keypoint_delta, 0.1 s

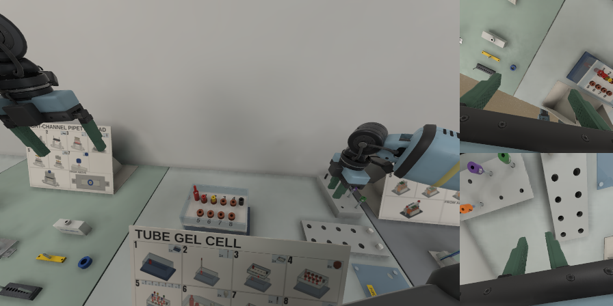R 357 416 341, 0 100 0, -12 0 -99, 30. L -366 203 291, 0 100 0, 99 0 17, 110. Base. Camera 1404, 0 60 80, 100 0 0

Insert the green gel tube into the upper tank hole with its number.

R564506503 L500500500 B500500500
